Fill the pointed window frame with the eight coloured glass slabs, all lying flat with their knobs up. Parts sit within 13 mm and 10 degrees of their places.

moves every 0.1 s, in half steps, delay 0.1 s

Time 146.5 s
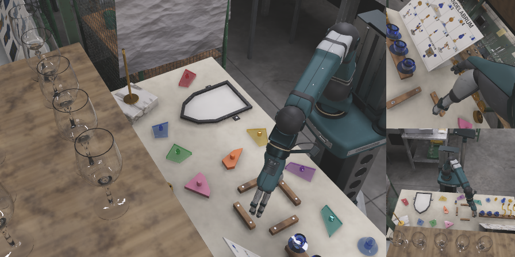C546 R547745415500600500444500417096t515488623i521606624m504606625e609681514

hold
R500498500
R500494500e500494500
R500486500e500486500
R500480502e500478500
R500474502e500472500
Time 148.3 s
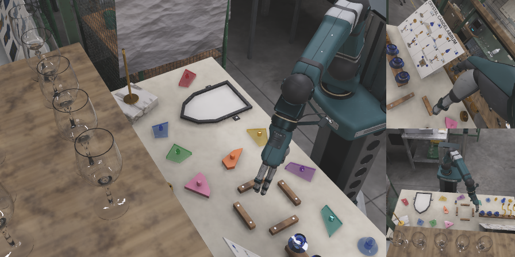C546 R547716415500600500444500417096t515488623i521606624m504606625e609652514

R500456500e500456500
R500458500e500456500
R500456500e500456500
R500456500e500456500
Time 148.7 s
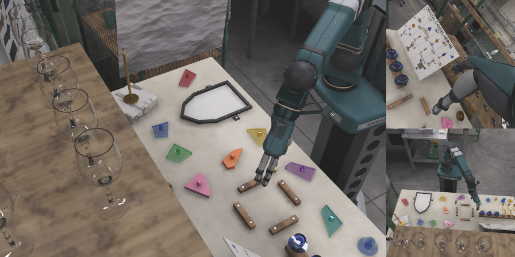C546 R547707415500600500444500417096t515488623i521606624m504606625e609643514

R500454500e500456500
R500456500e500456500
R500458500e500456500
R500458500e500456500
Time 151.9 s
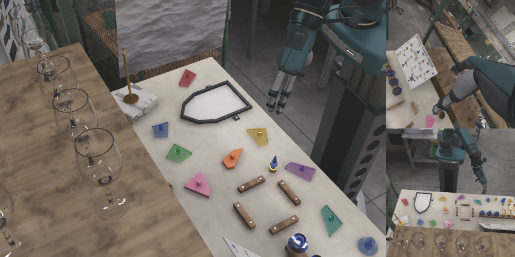C546 R547646415500600500444500417096t515488623i521606624m504606625e609581514

hold
Ri499500500m500490500
Ri497500500m500466493
Ri495500500m501445471
Ri495500500m502450457
Rm502472461
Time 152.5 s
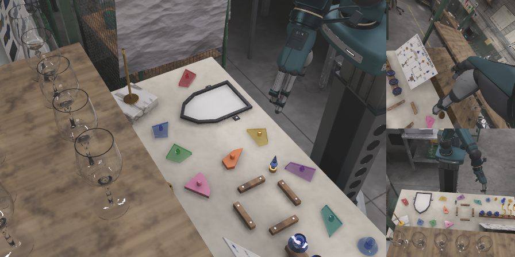C546 R547645415500600500444500417080t515488623i517605624m505560609e609581514

hold
Rm500497492
Rm500500495
hold
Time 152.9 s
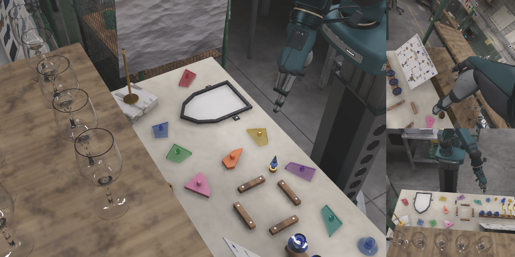C546 R547645415500600500444500417071t515488623i515605624m506543578e609581514

Rm500501497
hold
hold
R499500504t500501501i500498501
R495506513500502500500t500512502i500483502
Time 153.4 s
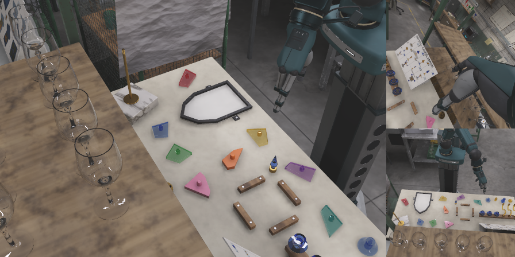C546 R547646415500600500444500417072t515488623i515605624m506544574e609581514

R490514528500504500500t500512501
R482530555500508500500t500513501i500487500
R474544580500512500500t500508500i500491499
R465556603500518500500i500489500
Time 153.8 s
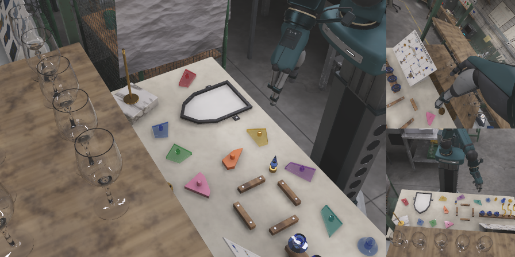C546 R543651425500600500439500421047t515503626i515587625m506544574e610579519

R460562614500520500500t500503498i500488500
R457564618500522500500t500508499i500495500
R457566619500522500500t500511500i500496500
R455566621502524500500t500511500
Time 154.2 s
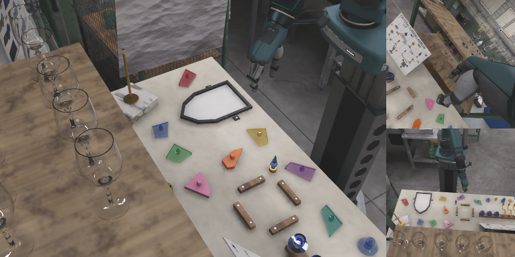C546 R536665449500600499428499431035t515510624i515577625m506544574e612576528

R455566621502524500500t500502500i500496500
R456566623502526500500t500512499i501484497m500500498
R458566624502526500500t500504500i500499500m501500500
R458566624502528500500t500501500i500502500m500500501
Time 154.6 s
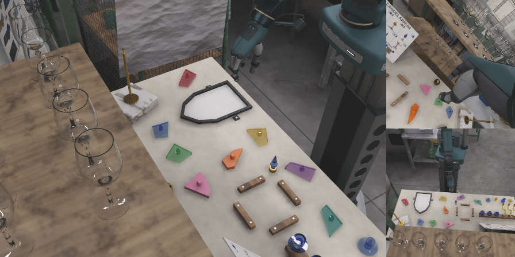C546 R528679473500600499416500445020t515520624i516566624m506544573e610576533

R458566624502528500500t500499500i499508501
R458568626502528500500
R460568626502530500500
R461566629502530500500
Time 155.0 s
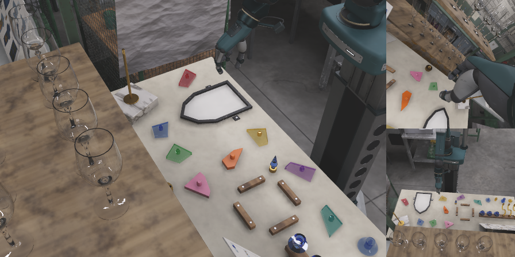C546 R520692497501600499407500463025t515519624i515574625m506544575e603577535

R463566629502530500500
R465566629502530500500
R465566629502530502500
R465566629502530502500
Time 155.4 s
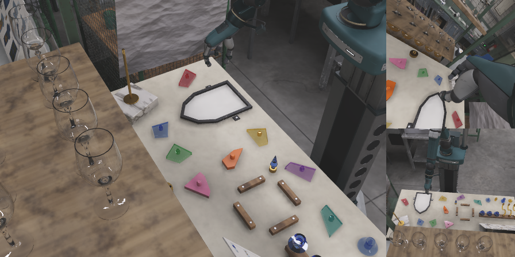C546 R514706522500600499401500484025t515519624i515574625m506544575e592581540

R467568630502530500500
R469568630502528500500
R469566630502528500500
R471566631502528500500
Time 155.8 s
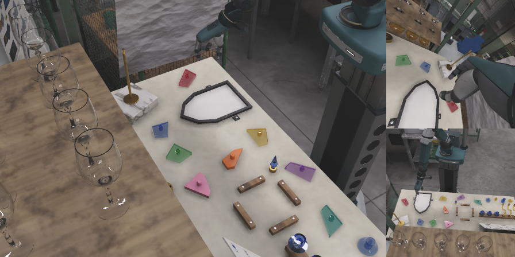C546 R508720547500600500400501504025t515519624i515574625m506544575e579590548

R471566631502528500500
R471566631502526502500
R471566629502526502500
R475562620502522500500
